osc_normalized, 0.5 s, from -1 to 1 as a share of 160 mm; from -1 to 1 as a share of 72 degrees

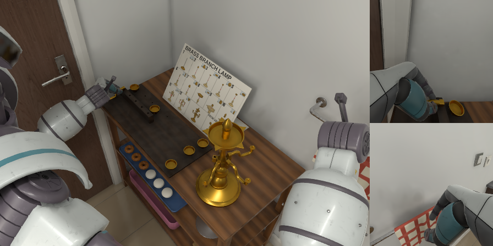R 767 -504 442, 45 37 -81, 64 -76 0, 11, tips 21 36 153, 23 81 155, 8 54 92. L 584 493 75, 70 7 -71, 8 -100 -1, 0, tips 21 -44 153, 26 -69 155, 8 -55 79. Base. Camera 61 -608 1117, 44 51 -74, 76 -65 0

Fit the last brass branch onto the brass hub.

[0.000, 0.000, 0.000, 0.000, 0.000, 0.000, 0.82, 0.000, 0.000, 0.000, 0.000, 0.000, 0.000, 0.000, 0.000, 0.000, -0.015, -0.016, 0.191, 0.000, 0.000, 0.000, 0.99, 0.000, 0.000, 0.000, 0.000, 0.000, 0.000, 0.000, 0.000, 0.000, 0.000, 0.000, 0.000]
